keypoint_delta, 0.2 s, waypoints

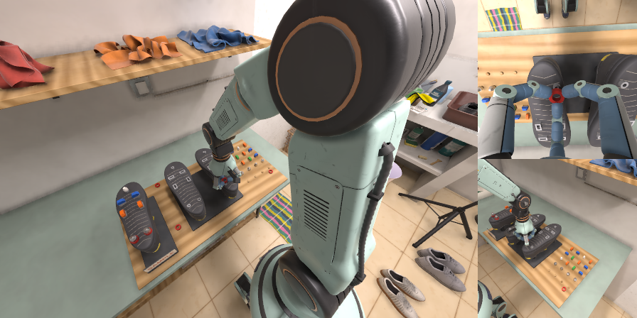R -58 537 359, -1 100 0, -100 -1 -8, 19, tips 0 -18 132, 15 8 132, -15 8 132. Base. Camera 714, 0 75 67, 100 0 0

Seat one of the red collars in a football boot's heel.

R500507500486500498514500500t500502499i495498497m504498498 B500500500
